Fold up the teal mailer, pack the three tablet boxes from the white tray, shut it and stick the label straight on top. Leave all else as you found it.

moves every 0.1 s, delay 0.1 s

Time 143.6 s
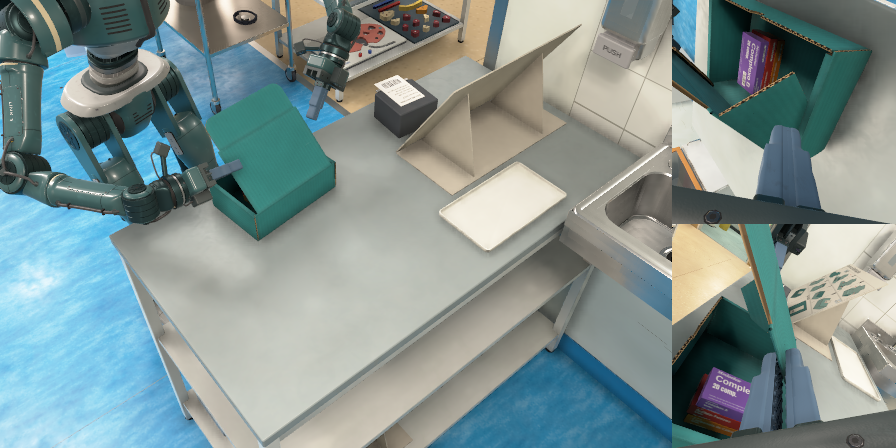C547 R445721499577511563549426453006e334722493 L481720540465569437549571551000e480675646

R497505503496500494500 L471460498503504503500
R499504502 L462469487503503502500
R500501501 L454477478502502502500e500483479
L453495476e499487478
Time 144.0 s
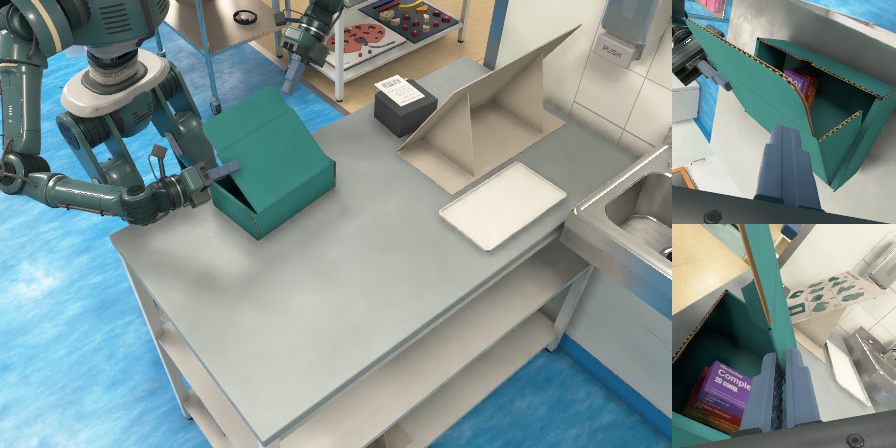C547 R444722500578509562544421457006e332724495 L463702536459571442549570551000e480664642

L461513481500500500500e499495482
L472525492497496497500e500502495
R500500500 L483530502495493495500e501503509
L491533505494492495500e500501507
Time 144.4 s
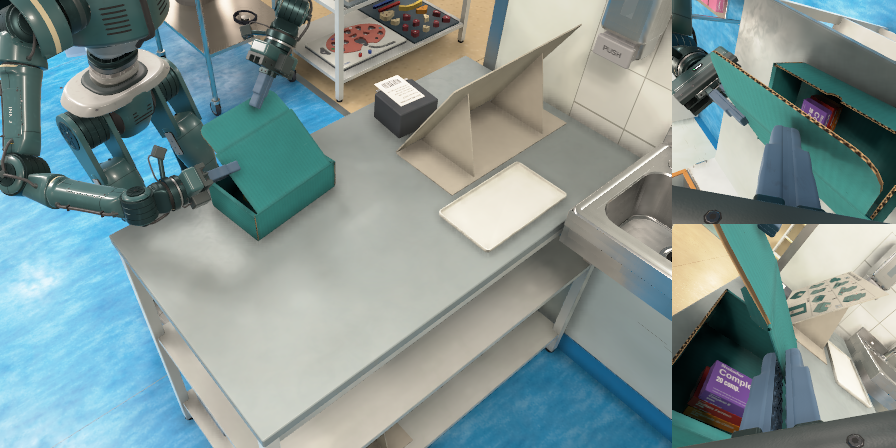C547 R444723500577510563545420459006e332724495 L450711531466570437549570551000e480662640

L499534500495492495500e500500501
R502496500502502500500 L505531495495493494500
R502496500 L510528491496493495500
R501499501501501498500 L511526489497494496500
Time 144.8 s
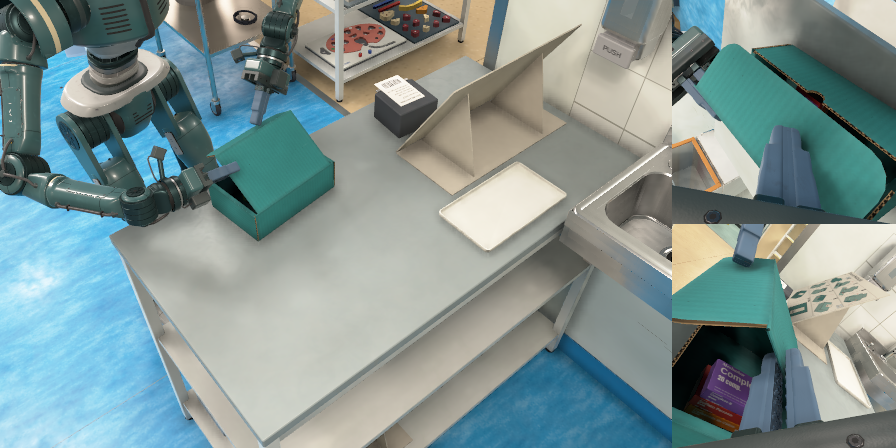C547 R444723500577510563544420459006e332724495 L452722529479566427549571550000e480662639

R500501502499501495500 L511524490498494496500
R497505504495500492500 L509520494498495497500
R495508506493499490500 L504517498498496497500
R495511507492498490500 L502511500
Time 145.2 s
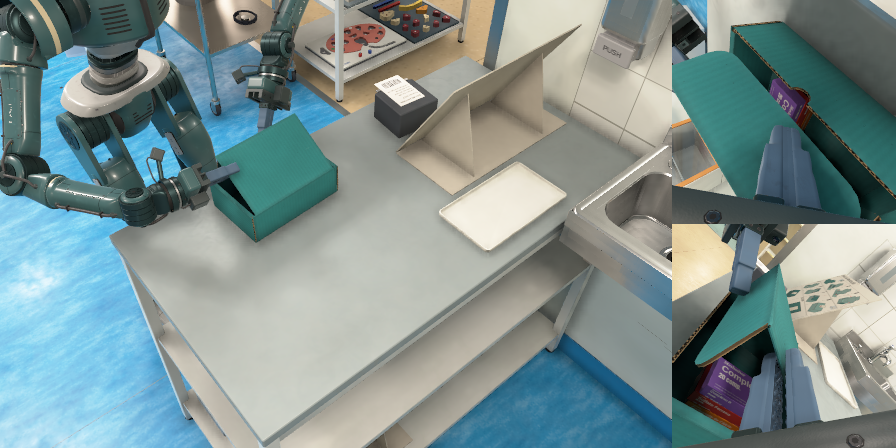C547 R443725501580507560535413464006e330727498 L454730527487564424549571551000e480669636

R495511506492498491500 L500508502
R496510505494498493500 L500505502
R497508504495497495500 L500503502
R498505503497497497500 L501501501
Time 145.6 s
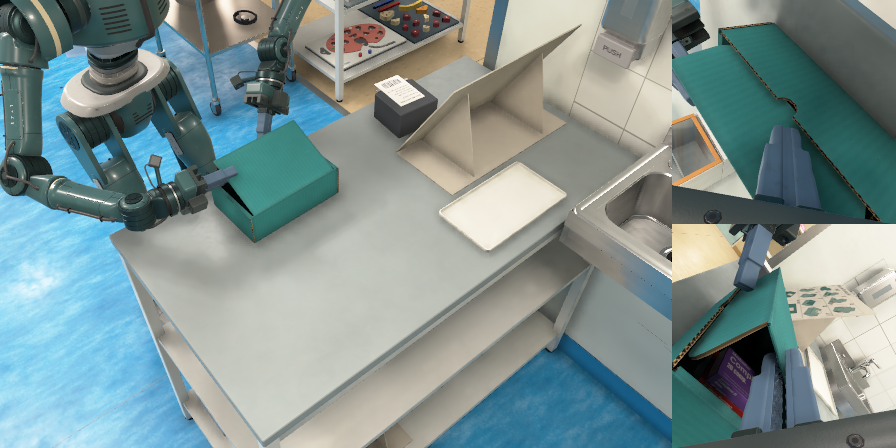C547 R442728502580505559526407473006e329729501 L453732528487564424549571551000e480671637

hold
hold
Re503500500 L501494502501504501500e499478495
L501487503503507502500e498463492
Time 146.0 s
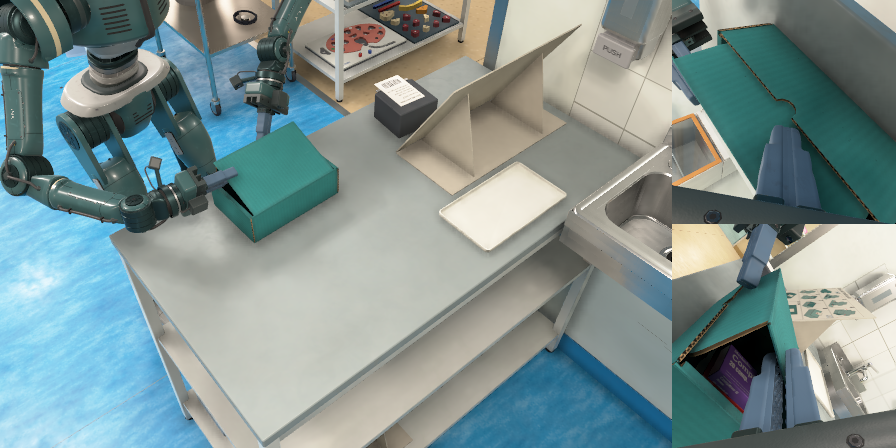C547 R442729502580505560525407475006e330730501 L453732529485564425550571550000e480668637

R499501501 L503482503503507501500e497470496
L504481501503507501500
L506473495504507501500
L510473487505506502500
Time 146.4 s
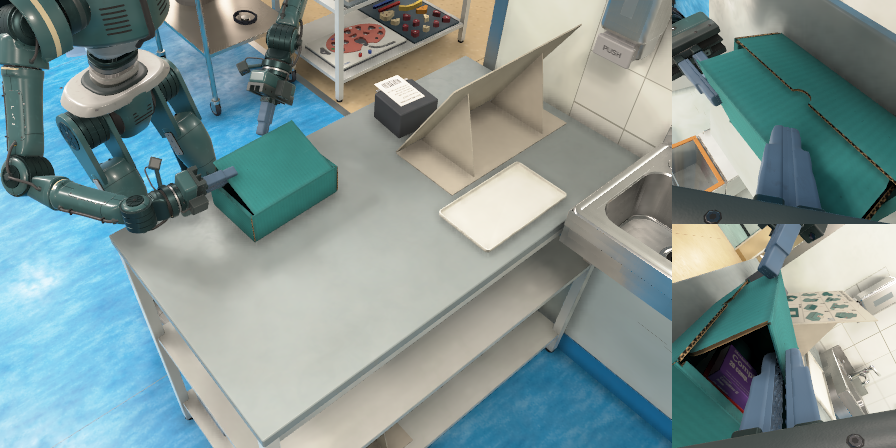C547 R442729502579505561525407475006e330730501 L454724529477567429553569549000e480661636

L519491478505505502500
R500501499500502500516e496497499 L521509477505504501500e499516474
R500499500498508502500 L511512488
R500496502497512502527 L501506498
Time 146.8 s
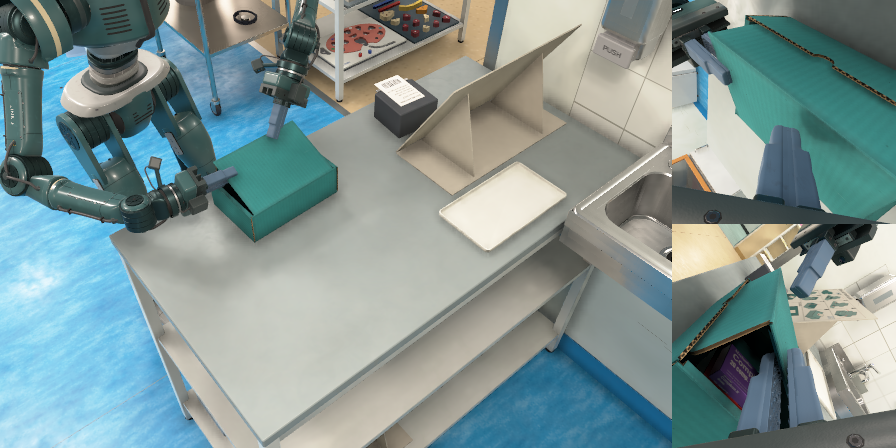C547 R442729502582507557525407474017e327729501 L461722520471572437555567550000e479666629

R499496503498508501500
R500498501500503500500
hold
R500500499500500500506
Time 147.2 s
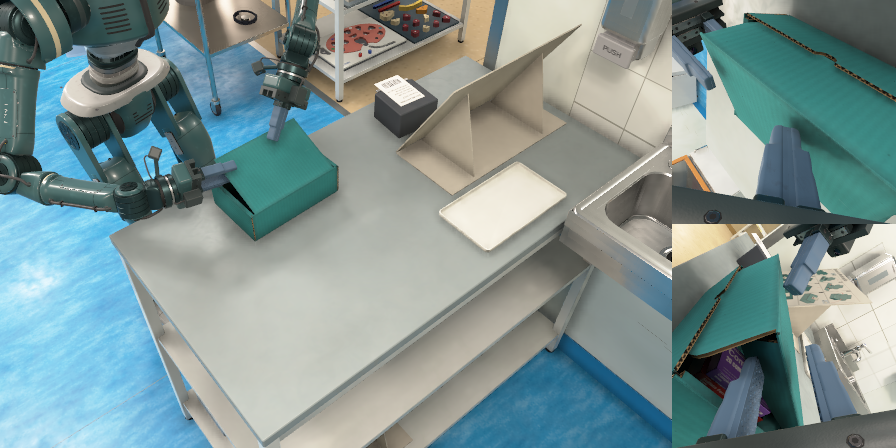C547 R441728503586508550524407474035e324729502 L461723521471571436555567550000e479666629

R499500498
R496500496
R490500490
R483500484500500500497
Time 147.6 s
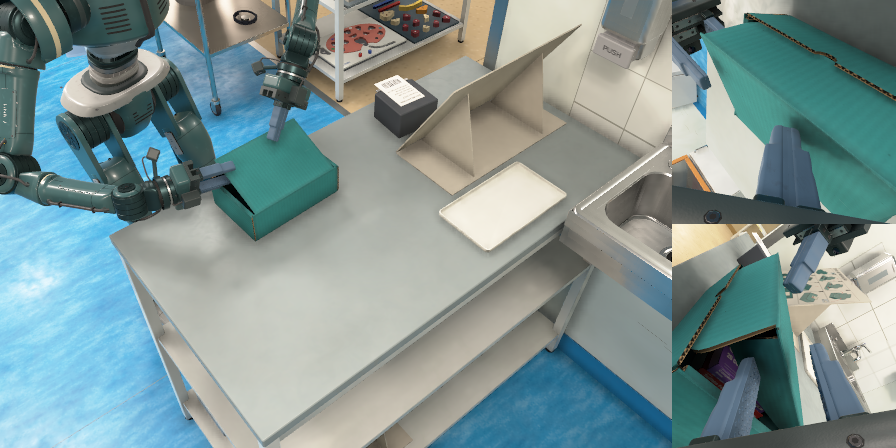C547 R440728502586508550524406474041e323729501 L461723521471571436555567550000e479666629

R478499479
R478498479
R487499487
R497500496
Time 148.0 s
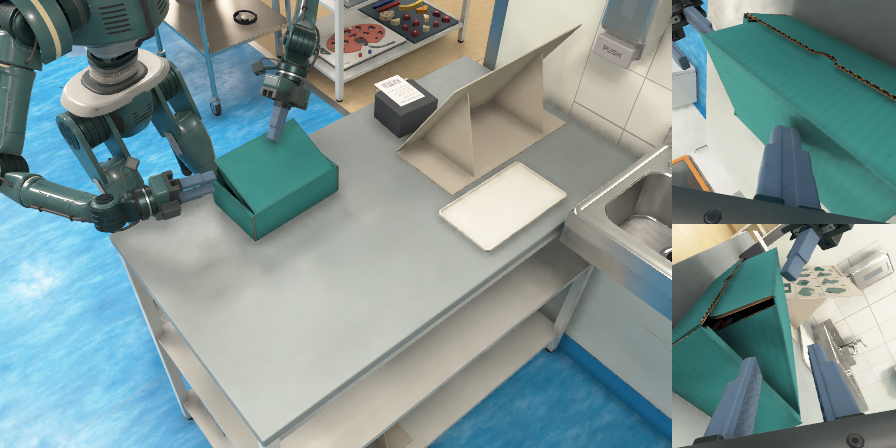C547 R431728493586508550524406474038e317727501 L461723521471571436555567550000e479666629

hold
hold
hold
hold
R483488490500500500486e485490494 L499508506499498499500
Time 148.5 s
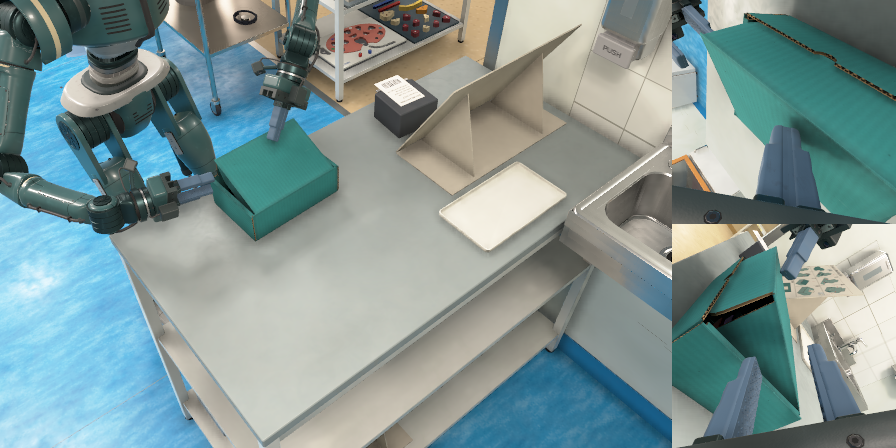C547 R431728493586508550524407474038e317727501 L461723521471571436555567550000e479666629

R468478481e474483491 L497514511499497498500
R477484487 L496518510498497498500
L495520506498497498500
R502501500 L497521504498497498500
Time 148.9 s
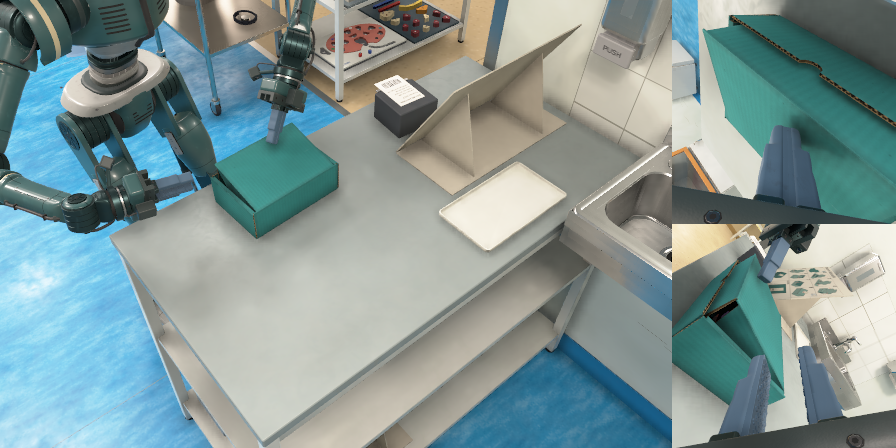C547 R422722488586508550524407474024e310723498 L459729524476570433555567550000e480666632

L498517503498497498500
R500500500 L498514502
L499511501
L500507500500500500500e499498495
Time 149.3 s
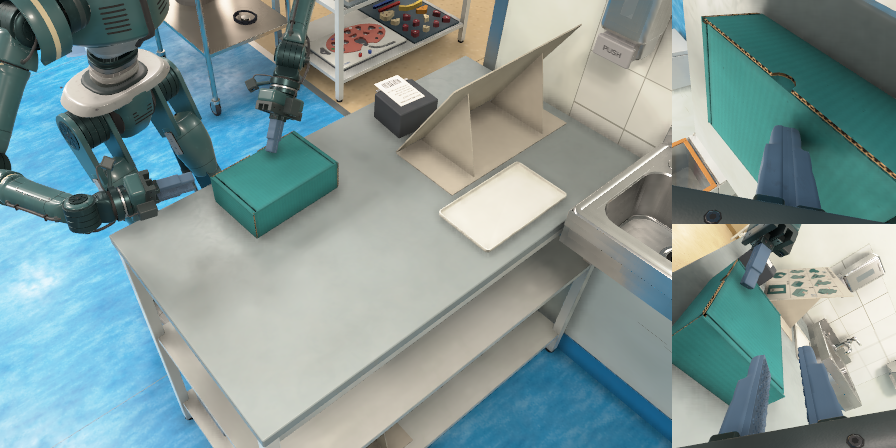C547 R422722488586508550524407474024e310723498 L459736525479569431555567550000e480667631

Le499496496
hold
hold
hold
R500493500500500500497 L501491501501501498500
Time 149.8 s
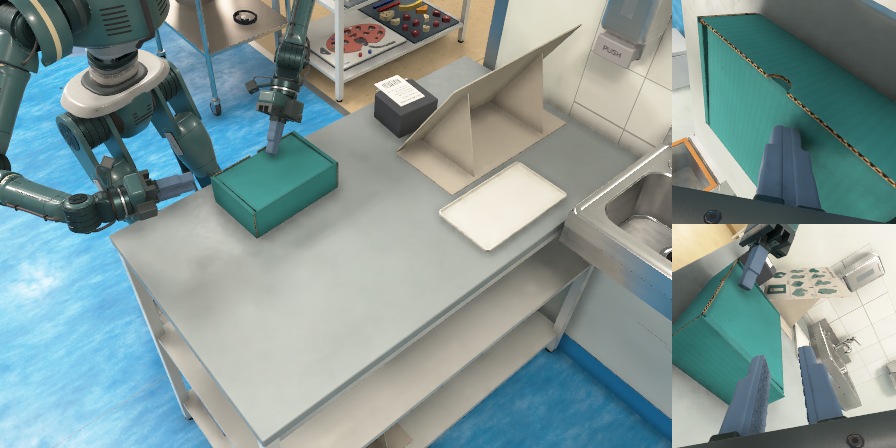C547 R422722488586508550524406474024e310723498 L459736525479569430555567550000e479666630

R501487500499500500492 L504481505503502495510
R505491501495500502500 L513475518506507487507
R511499503490500504495 L524478534510513477509
R519502506483500506500 L535481549514519468500e495465527
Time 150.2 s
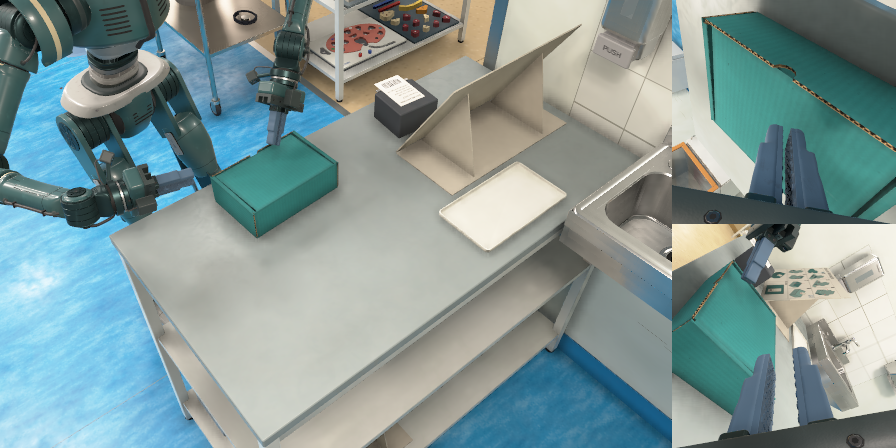C547 R424719488586513550526406479012e311721495 L463728531485576437567555550005e479656636

R526503507478500508497 L541484559518522462503e493467531
R532505508471500511500 L545486564519523459500e493480537
R537508510466501513494 L544491563519522460503e495497540
R545510511462501514500 L541495556517520464500e497510540
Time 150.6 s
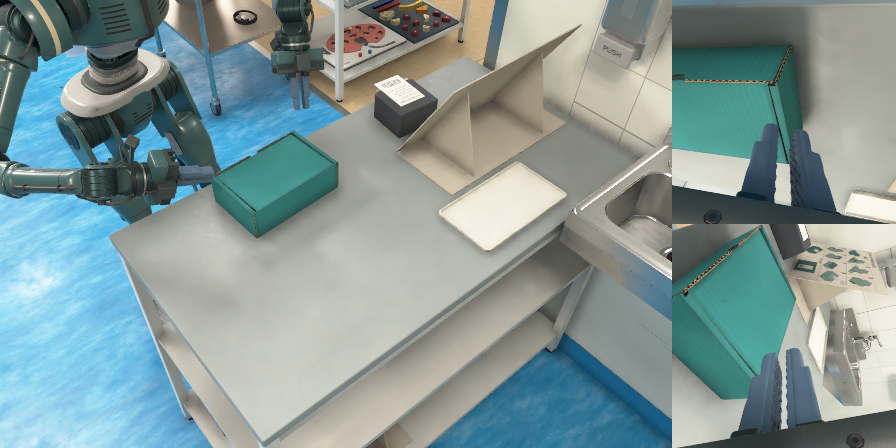C547 R436720492582542540539409514002e322712486 L481722556516589457596496529014e476648652

R549512512460501514500 L536498549515517469503e497516537
R533507507472501510500 L534502547514516470500e495521538
R510502502489501504500 L534504548514516469504e491524542
R498501500 L534505549514517468500e486530545
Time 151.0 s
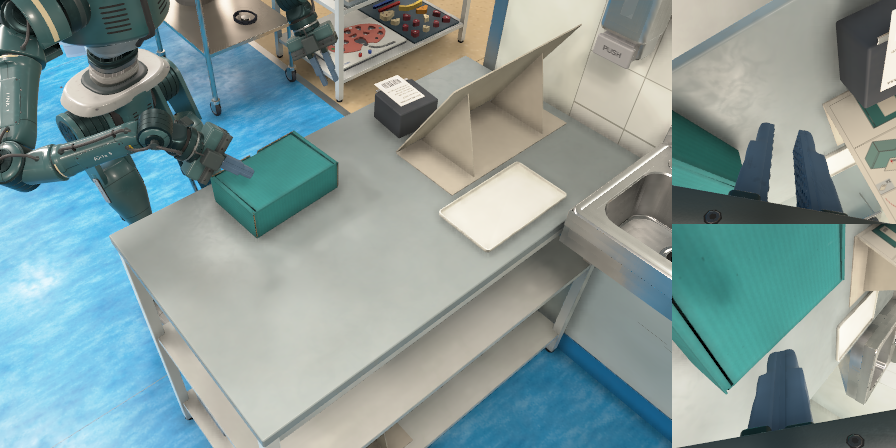C547 R453724495572568513553433551000e340708484 L497722578549581468585448498021e474657670

R498500500 L534508548515518468503e481534547
Re500502501 L535512549515519466500e473535549
L534514548515518466500e470527545
L521509532511512477500e477515528
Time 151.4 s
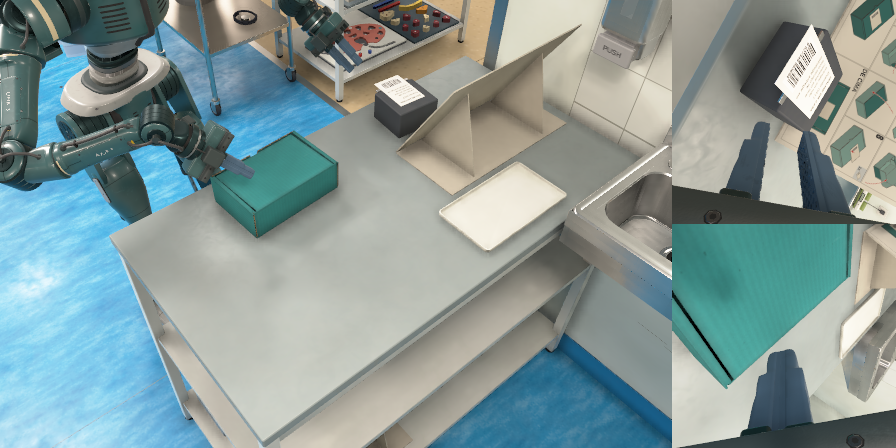C547 R452724495572568513554433551000e340709484 L512726599575557466545418465024e463670691

L508503512504505490500
hold
L500500500500500500500
R500500500
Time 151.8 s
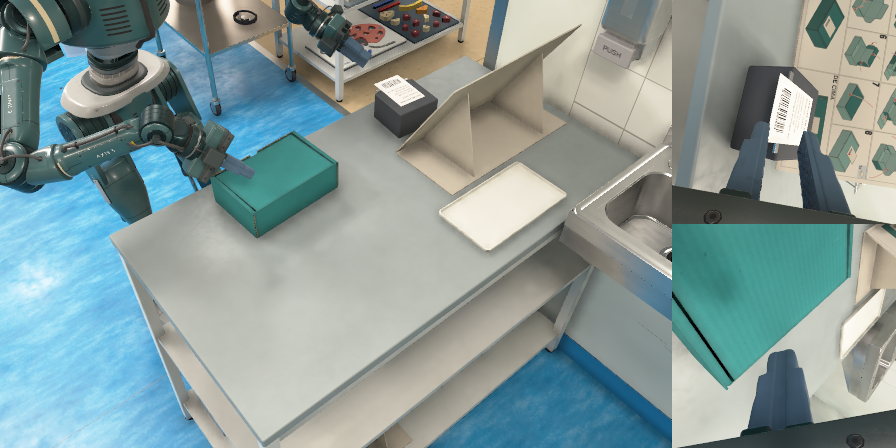C547 R452724495572568513554433551000e340709484 L516728605580547463530415456024e461672693

hold
L501500499499500500500
L505505499494504499500
L509511500489509497500
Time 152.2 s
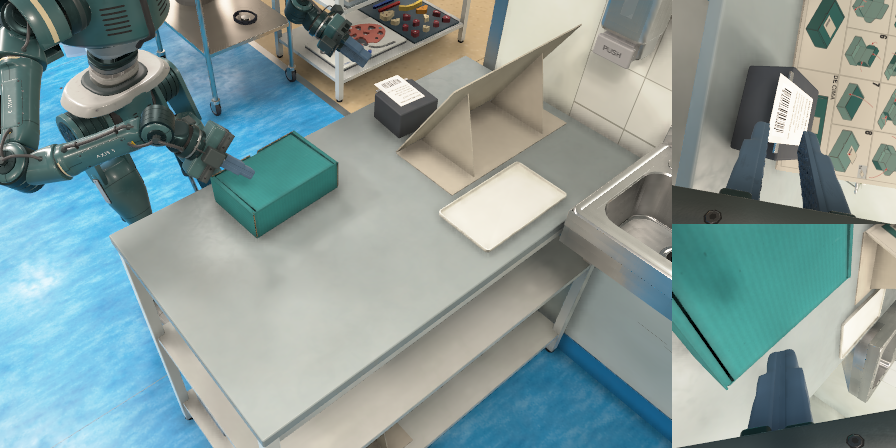C547 R452724495572568513554433551000e340709484 L516728605580547463530415456024e461672693

L510515502486511497500
L510516502485512497500
L513515498487511496500
Re500500501 L516512493490508496500e509509490
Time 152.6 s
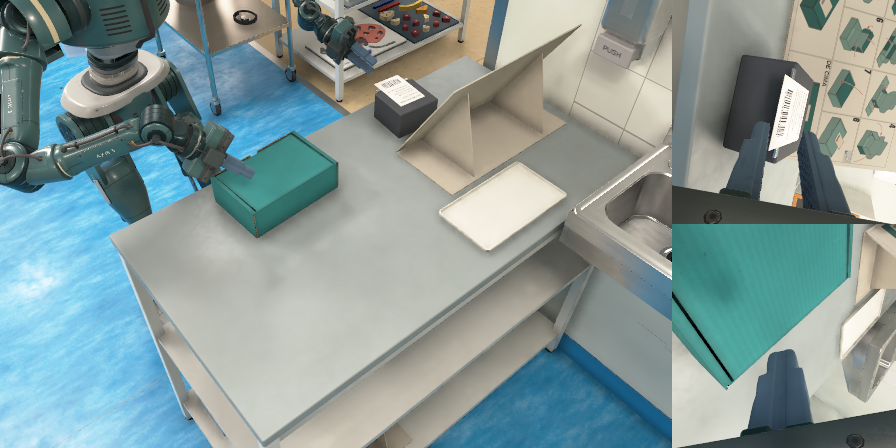C547 R452724495572568513554433551000e340709484 L521734605574533441519406472024e459674695

L518508486492505497500
L519506481494502498476
L514500483497500498500
L506500492
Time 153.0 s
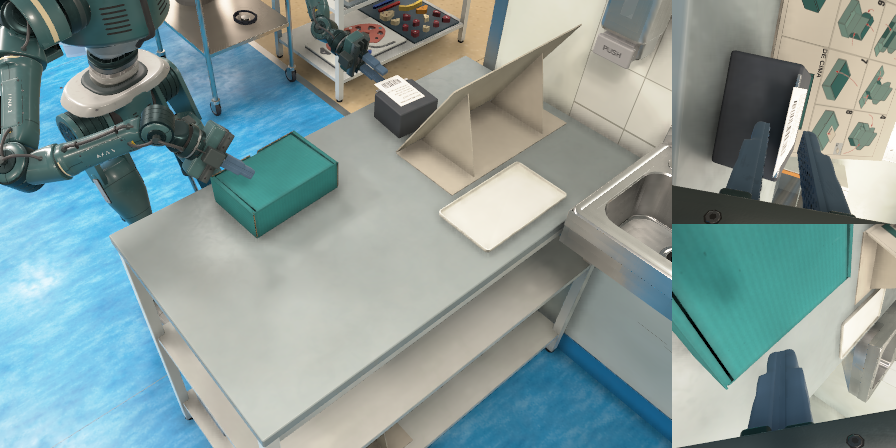C547 R452724495572568513554433551000e340709484 L529737599571523433513403481017e465679688

hold
hold
hold
hold
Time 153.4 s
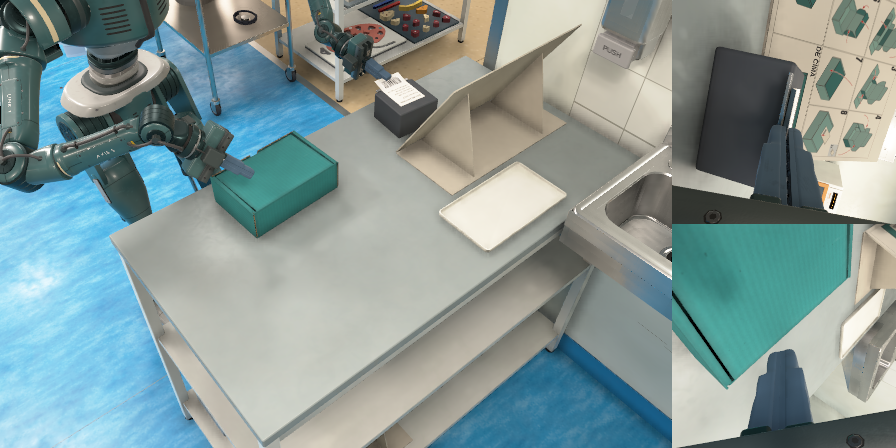C547 R452724495572568513554433551000e340709484 L530736598572521434512402482000e465679688

L497495505502500502500
L493484511503500503500
L491473514504499503500
L493467510505500503500
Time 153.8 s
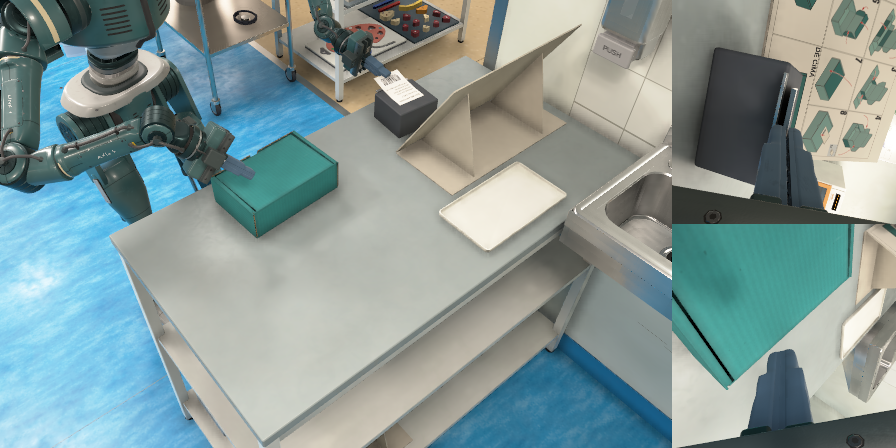C547 R452724495572568513554433551000e340709484 L528732601571525435514403479000e460675694

L494466506506500504500
L493468504505501504500
L489476493504503503500
L485485480503504502500
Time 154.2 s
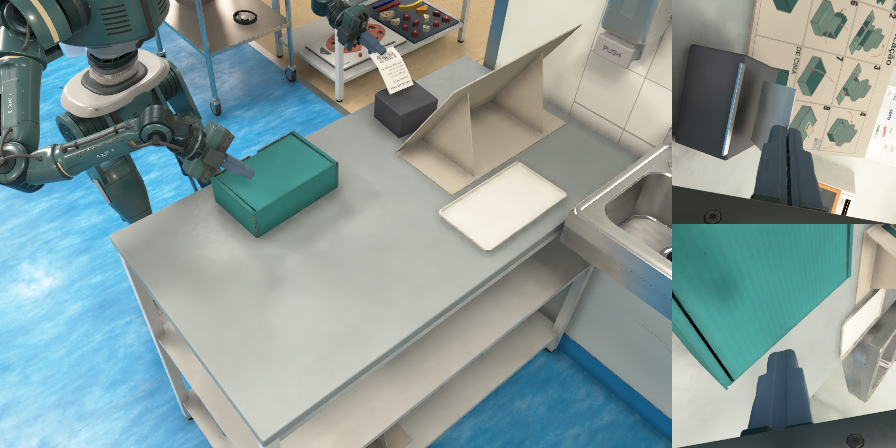C547 R452724495572568513554433551000e340709484 L525719603570533436519406472000e454673700

L478490464503505502500
L470490452503505501500
L464492444502505501500e531496467
L462494439502504501500e535495456
